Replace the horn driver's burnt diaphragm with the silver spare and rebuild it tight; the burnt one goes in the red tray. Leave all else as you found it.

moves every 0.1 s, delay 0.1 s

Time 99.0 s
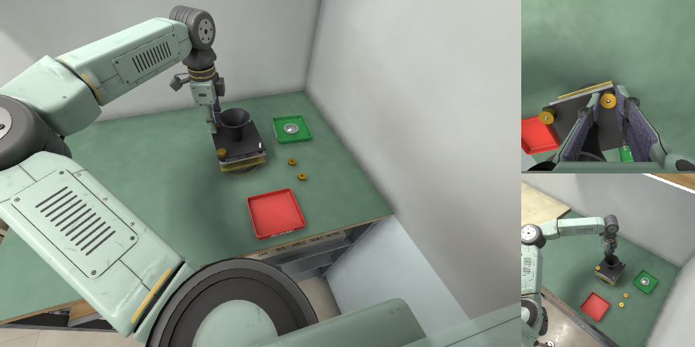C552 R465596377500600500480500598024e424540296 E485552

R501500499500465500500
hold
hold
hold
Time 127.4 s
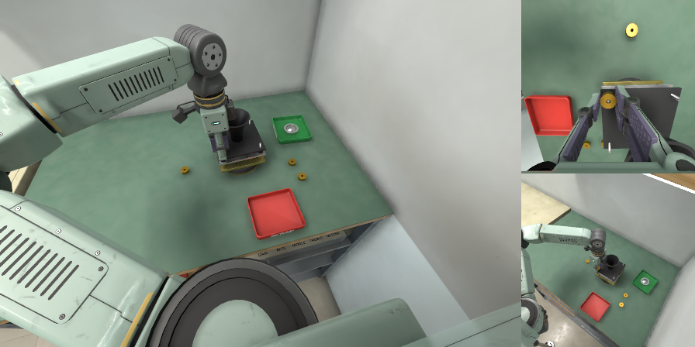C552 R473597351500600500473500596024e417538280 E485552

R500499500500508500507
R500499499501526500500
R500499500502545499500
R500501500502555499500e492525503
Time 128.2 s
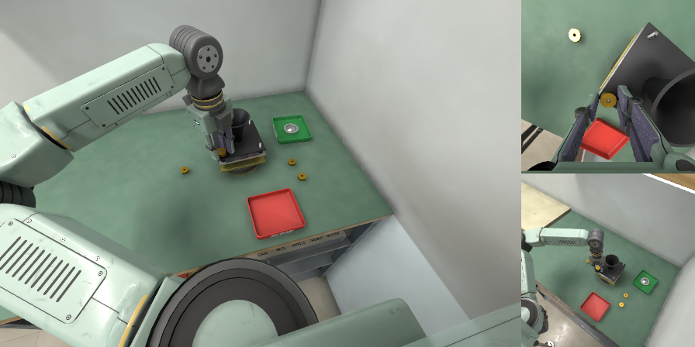C552 R473597351502600504578496563031e412551282 E485552

R500500500502556502500e499510503
R500500500502557503500e500500500
R500500500502557503500
R500500500501557503500e500501501
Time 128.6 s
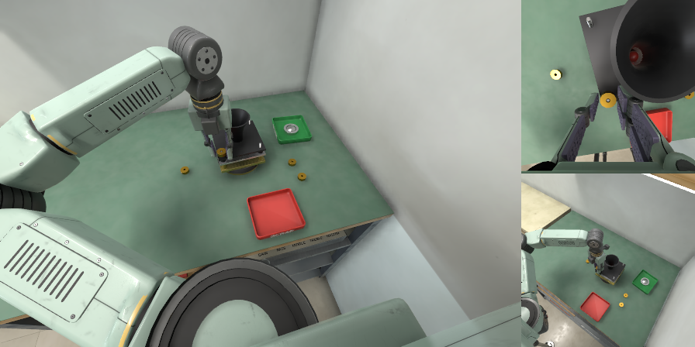C552 R473597351502600505599499488031e412555283 E485552

R500501500501557502500e501498500
R500500500501557502500
R500500500501557502500e500498499
R500500501501557503500e500497499
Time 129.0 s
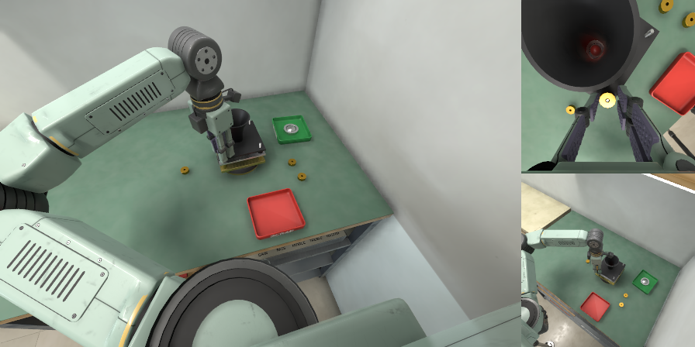C552 R473597351503600504567501426031e412555283 E485552

R500500500502557503500e500500500
R500500500502557502500e500499499
R500500500501557502500
R500500500501556503500e500504502
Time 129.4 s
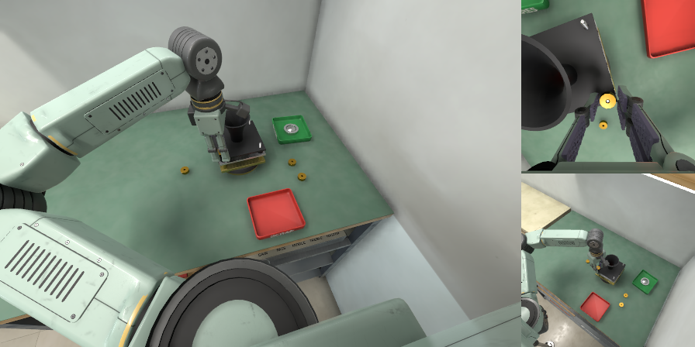C552 R473597351503600504483505402031e412555283 E485552

R500500500501557503500e501497500
R500500500501557503500
R500500500500557503500e502492501
R500500501499557502500e502494502
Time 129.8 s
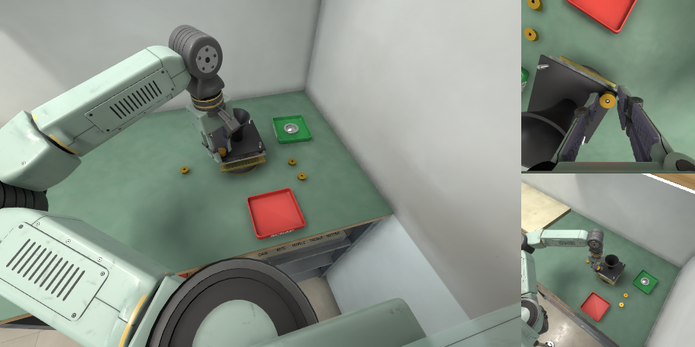C552 R473597351502600504416503446031e412554283 E485552

R500499500498556502500e503492503
R501500500498556502500e503495504
R501500500499553502484
R500500500499535501500
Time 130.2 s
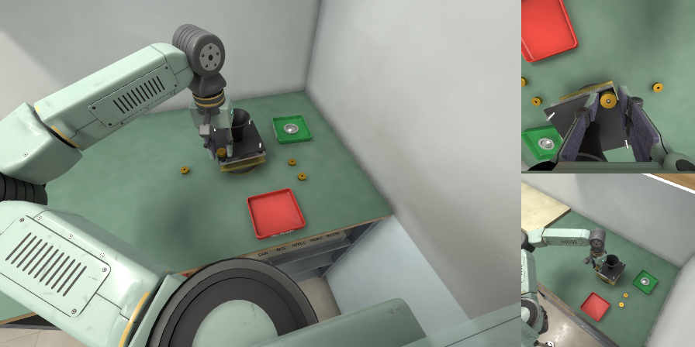C552 R473597351501600500401500512031e413552284 E485552

hold
R500500500500483500500
R501500500500457500500
R500500500500444500500
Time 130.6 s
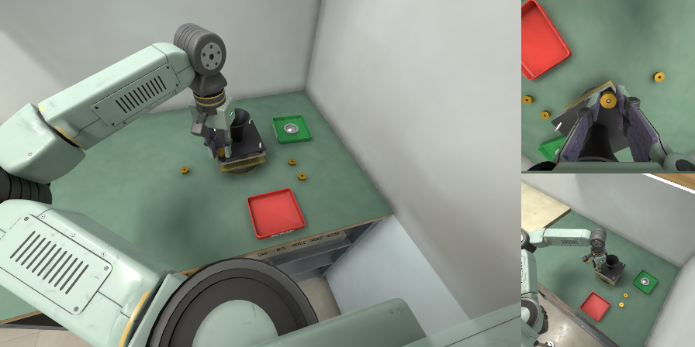C552 R473597351500600500400500506024e414551285 E485552

R500500500500443500500
R500500500500443500500e505477493
R500500500500443500500
R500500500500442500500e503487496
